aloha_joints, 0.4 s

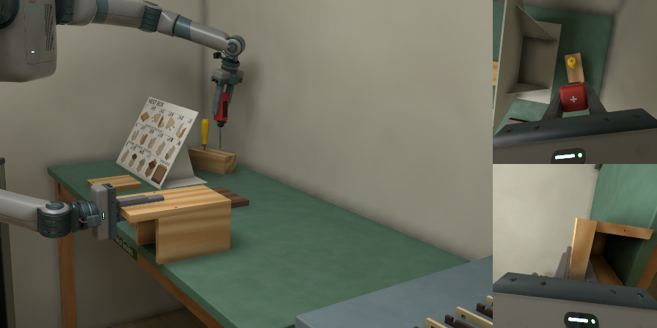R joints -20 2 11 103 102 -49 -10, 482 -164 129, 79 61 0, 0 0 -100, 18. L joints 83 68 -100 73 85 -86 151, 529 670 239, -21 14 -97, 57 82 0, 42. Torso joints 881. Base. Camera 812 -1563 599, -8 97 -25, 100 9 3
[1.441, 1.191, -1.738, 1.275, 1.483, -1.508, 2.641, 0.33, -0.354, 0.029, 0.199, 1.790, 1.779, -0.853, -0.166, 0.14, 0.881, 0.000, 0.000, 0.000]

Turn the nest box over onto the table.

[1.418, 1.180, -1.742, 1.259, 1.478, -1.484, 2.650, 0.25, -0.351, 0.022, 0.205, 1.779, 1.800, -0.865, -0.190, 0.00, 0.881, 0.000, 0.000, 0.000]
